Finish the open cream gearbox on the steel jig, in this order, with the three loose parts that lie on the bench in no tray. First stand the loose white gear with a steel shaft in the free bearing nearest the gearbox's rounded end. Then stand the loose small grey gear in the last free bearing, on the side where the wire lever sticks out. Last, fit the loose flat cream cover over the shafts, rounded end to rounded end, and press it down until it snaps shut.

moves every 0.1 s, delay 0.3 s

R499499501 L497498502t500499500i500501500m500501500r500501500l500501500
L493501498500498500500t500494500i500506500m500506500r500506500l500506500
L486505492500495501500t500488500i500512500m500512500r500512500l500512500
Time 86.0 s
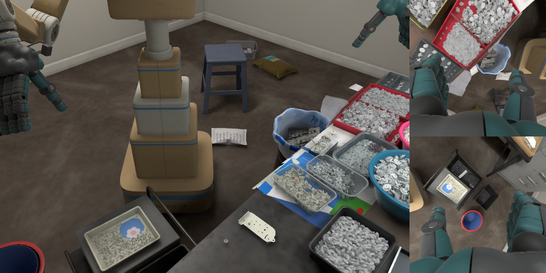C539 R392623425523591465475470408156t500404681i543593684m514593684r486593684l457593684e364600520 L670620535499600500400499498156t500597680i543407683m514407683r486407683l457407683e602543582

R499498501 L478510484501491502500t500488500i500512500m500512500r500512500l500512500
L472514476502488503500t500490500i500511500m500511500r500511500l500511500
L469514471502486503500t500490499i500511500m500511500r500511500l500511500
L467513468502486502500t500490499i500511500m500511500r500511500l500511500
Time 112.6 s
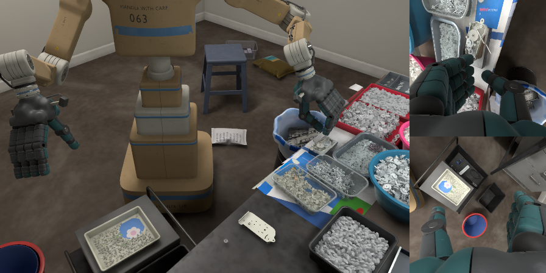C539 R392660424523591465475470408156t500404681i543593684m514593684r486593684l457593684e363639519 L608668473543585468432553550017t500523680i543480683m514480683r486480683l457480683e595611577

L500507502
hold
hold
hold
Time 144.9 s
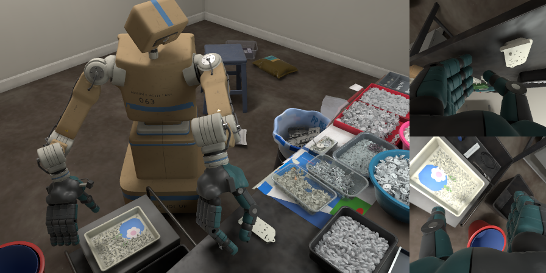C539 R392743425523591466476471407156t500404681i543593684m514593684r486593684l457593684e348723513 L522671364523579443593500536024t500527680i543477683m514477683r486477683l457477683e521669467

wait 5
L502493502
L503488502
L502487498
L501490493
L501493491
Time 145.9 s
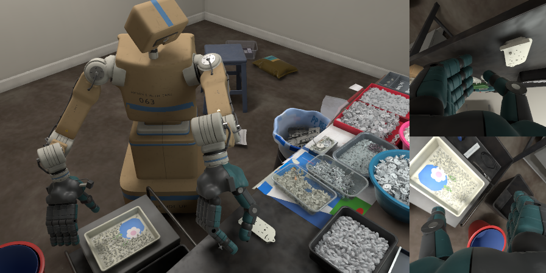C539 R392743425523591466476471407156t500404681i543593684m514593684r486593684l457593684e348723513 L522670364523579443593500536024t500527680i543477683m514477683r486477683l457477683e521668467

L501494492
L500496496
hold
hold
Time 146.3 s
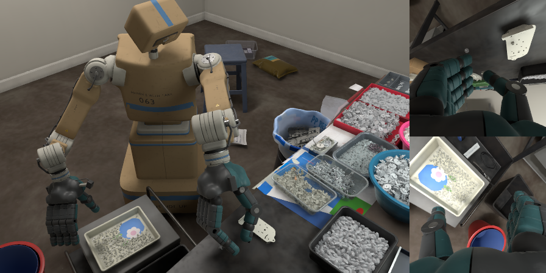C539 R392743425523591466476471407156t500404681i543593684m514593684r486593684l457593684e348723513 L522667360523579443593500536024t500527680i543477683m514477683r486477683l457477683e519662466

hold
hold
L501498501
hold
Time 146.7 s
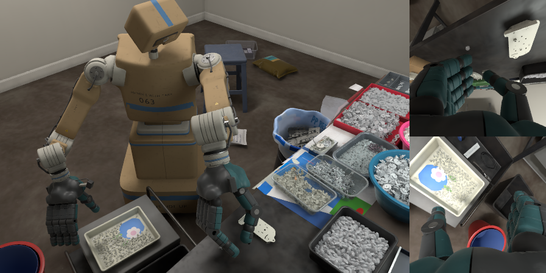C539 R392743425523591466476471407156t500404681i543593684m514593684r486593684l457593684e348723513 L522666359523579443593500536024t500527680i543477683m514477683r486477683l457477683e518660466

hold
hold
L500501503
L499503504
L499504504
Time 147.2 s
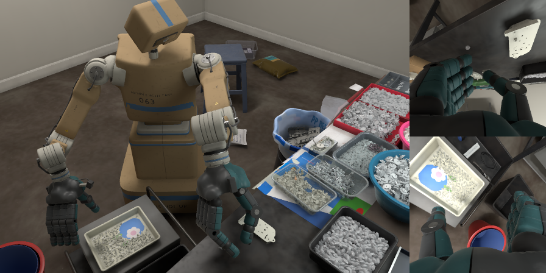C539 R392743425523591466476471407156t500404681i543593684m514593684r486593684l457593684e348723513 L522666359523579443593500536024t500527680i543477683m514477683r486477683l457477683e518659466

L500503503
L501502502
L501501501
L501501501
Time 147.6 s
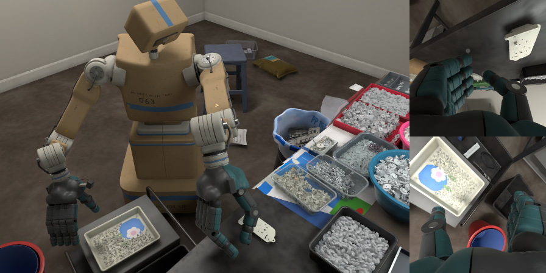C539 R392743425523591466476471407156t500404681i543593684m514593684r486593684l457593684e348723513 L522668360523579443593500536024t500527680i543477683m514477683r486477683l457477683e519662466

hold
L500500502
hold
L501499502
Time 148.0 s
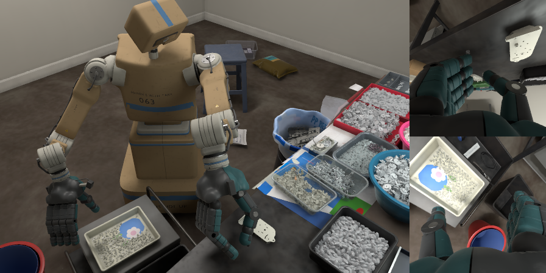C539 R392743425523591466476471407156t500404681i543593684m514593684r486593684l457593684e348723513 L522669360523579443593500536024t500527680i543477683m514477683r486477683l457477683e519663466

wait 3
L500499502
L500498503
L499498504
L499498504
L498499504
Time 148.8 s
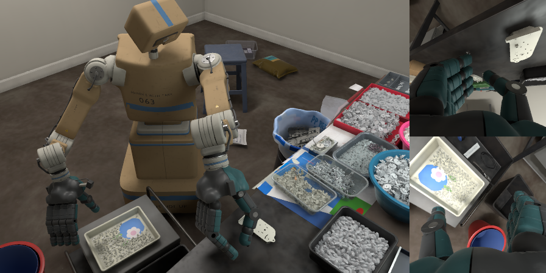C539 R392743425523591466476471407156t500404681i543593684m514593684r486593684l457593684e348723513 L521669360523579443593500536024t500527680i543477683m514477683r486477683l457477683e519663466

L498498504
L498498504
hold
L500499503
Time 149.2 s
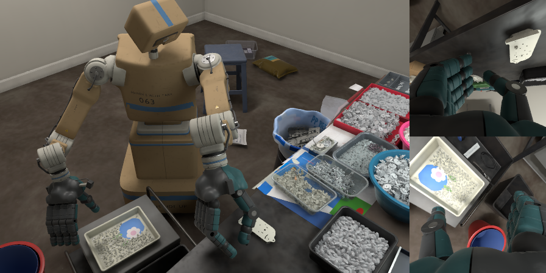C539 R392743425523591466476471407156t500404681i543593684m514593684r486593684l457593684e348723513 L521669361523579443593500536024t500527680i543477683m514477683r486477683l457477683e519664466

L500499503
hold
hold
hold
